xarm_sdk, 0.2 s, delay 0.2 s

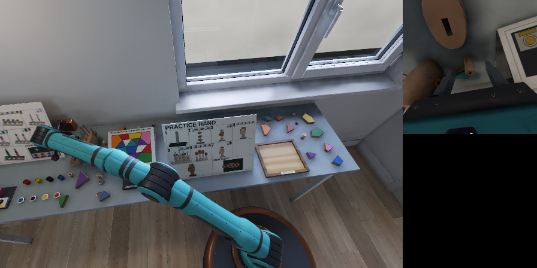R 919 644 29, 38 -16 -91, 38 92 0, 69. Camera 140 298 898, 51 -26 -82, -45 -89 1
arm.set_servo_cartesian([919.0, 644.2, 29.4, -179.8, 24.3, 157.7])
arm.set_gripper_position(533)

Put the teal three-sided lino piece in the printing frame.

arm.set_servo_cartesian([931.6, 641.0, 24.1, -180.2, 24.2, 159.8])
